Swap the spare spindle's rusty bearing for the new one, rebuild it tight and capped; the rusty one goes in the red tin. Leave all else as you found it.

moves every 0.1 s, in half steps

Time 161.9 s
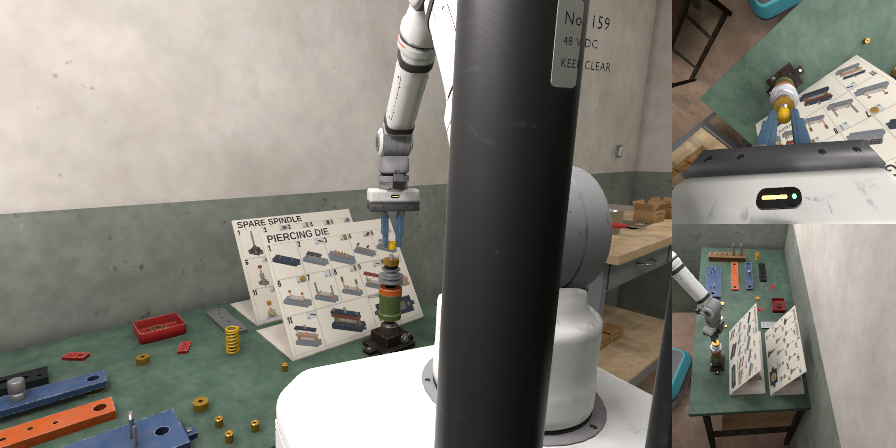C510 R534555477500600500400500493019e539439404

R501510502
R501520502
R501524502
R500520500
R500516500
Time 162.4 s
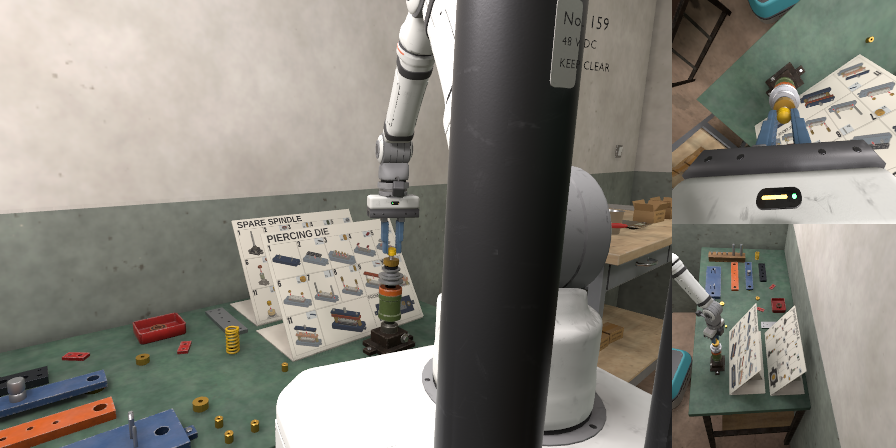C510 R534559478500600500400500493019e539441406

R500516500
R500516500
R500514500
R502514499
hold
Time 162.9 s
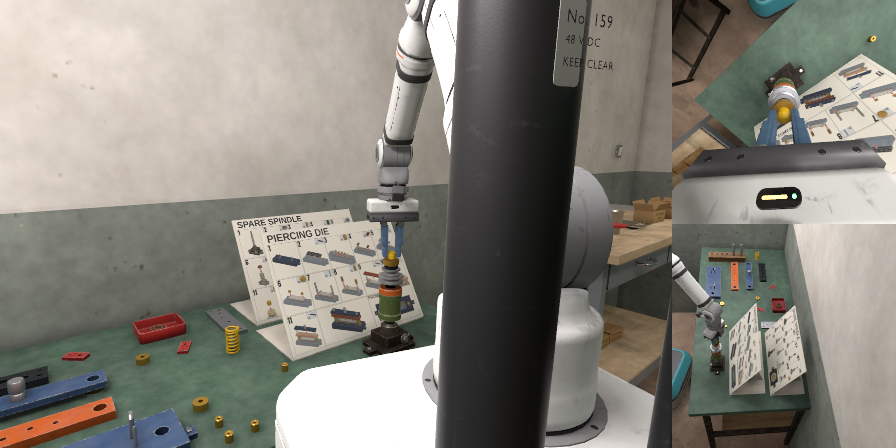C510 R533560478500600501400500492019e539442407

hold
R502504499
R502496499
hold
R502494499
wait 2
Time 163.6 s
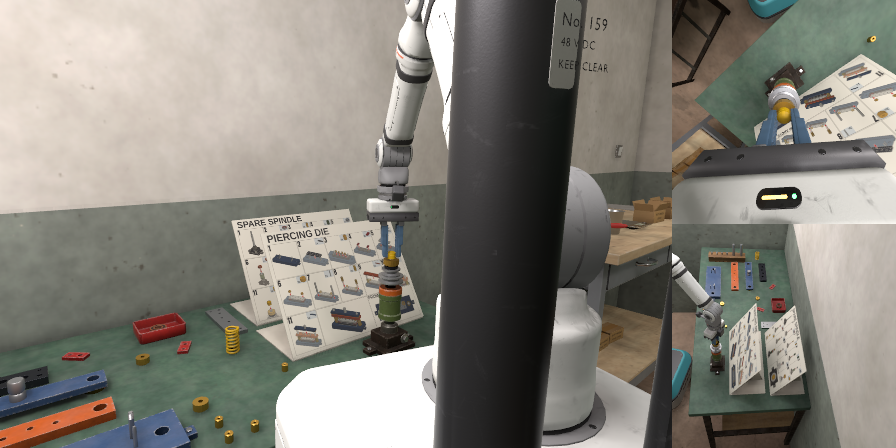C510 R533560478500600500400500493019e539442407

R502496499
R502498499500500500525
hold
hold
R500500500
hold
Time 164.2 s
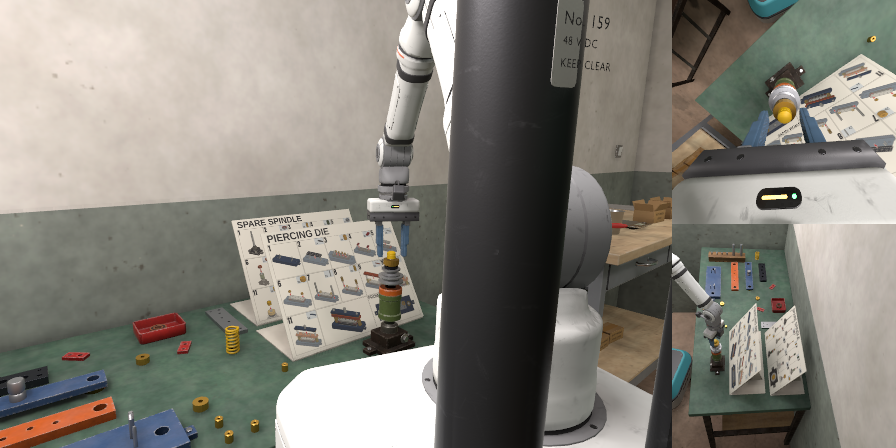C510 R534560478500600500400500493044e539442407

hold
R500496500
R500472500
R500446496
R503422477
R504416454500500500536
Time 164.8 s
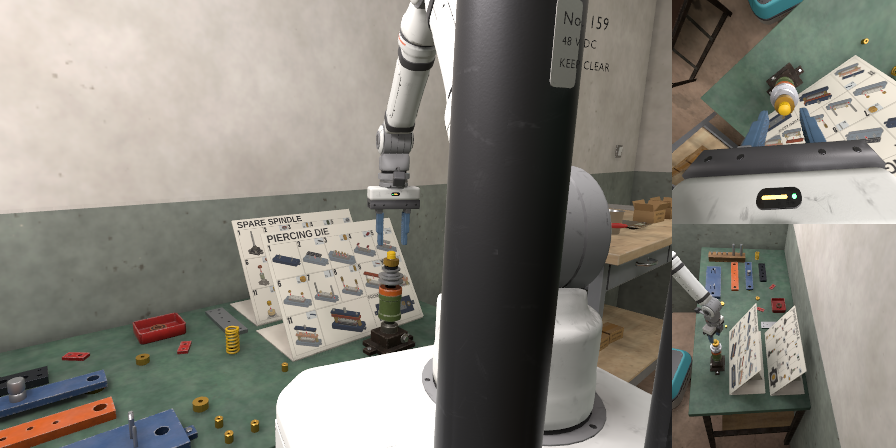C510 R534551476500600500400500493044e539437402

R505428429
R507450413
R507470424
R505480447
R502492475
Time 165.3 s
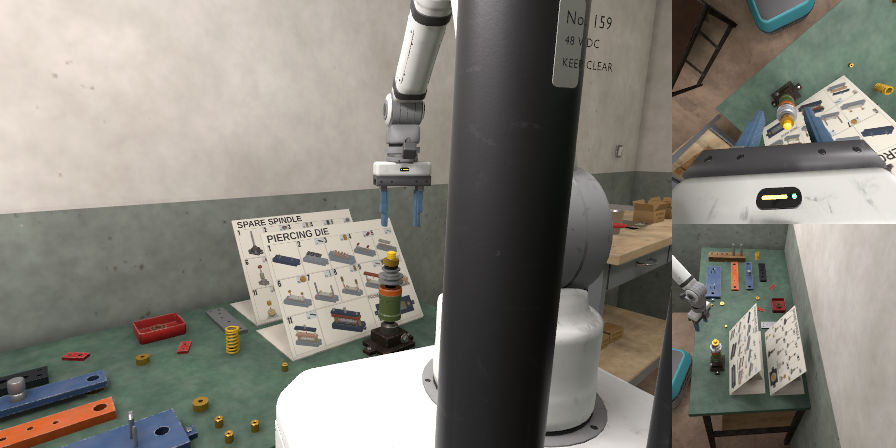C510 R535539459500600501400500493061e541427383

hold
hold
hold
hold
hold
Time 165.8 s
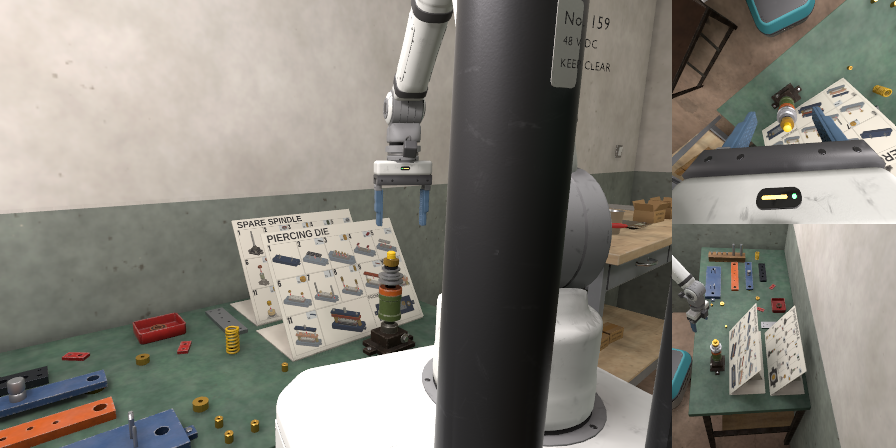C510 R535539458500600500400500493080e541426382

hold
hold
hold
hold
hold
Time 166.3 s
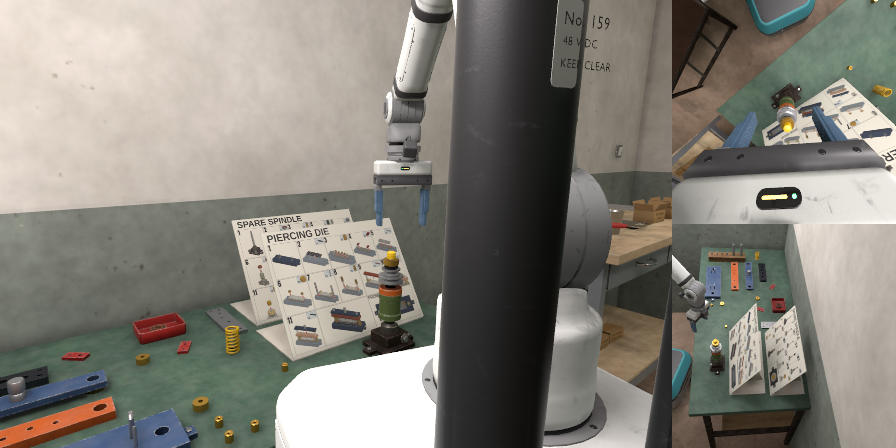C510 R535539458500600500400500493080e541426382

done
